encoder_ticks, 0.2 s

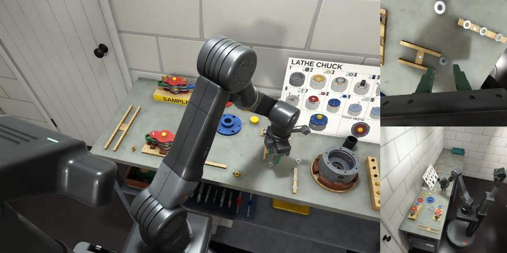R joints 30 44 91 0 46 -144, 444 -302 58, 0 0 -100, -91 -41 0, 36. Torso joints 502. Base. Camera -203 -214 921, 63 23 -75, 28 -96 -7
2394,2543,3080,2045,2569,407,36,502,0,0,2048

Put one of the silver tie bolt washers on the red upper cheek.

2395,2562,3082,2045,2549,372,28,502,0,0,2048
